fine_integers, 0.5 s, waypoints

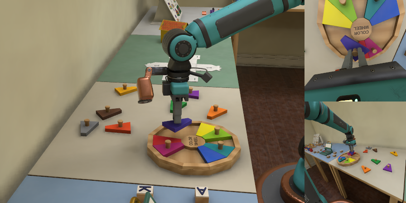R 495 349 95, -2 5 -100, -49 87 5, 16. Camera 117 1372 632, 37 -83 -41, -91 -41 0
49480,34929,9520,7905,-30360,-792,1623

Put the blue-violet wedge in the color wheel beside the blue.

41307,43150,9077,19408,-24920,-1126,0
